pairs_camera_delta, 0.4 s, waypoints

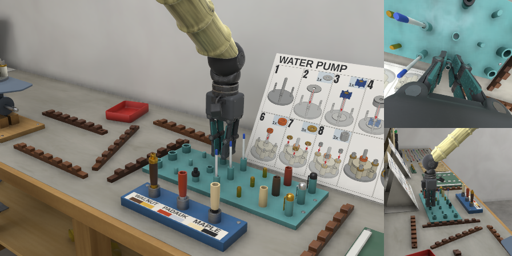R 79 52 1111, 0 93 36, -79 -22 57, 16. Base. Camera 509, 0 -93 -37

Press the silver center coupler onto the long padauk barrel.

position x=-11 y=-33 z=-41 rotation rx=+0.2 ry=+0.1 rz=-0.3 grip=-16 | base forward=+0 left=+0 turn_left=+0.0
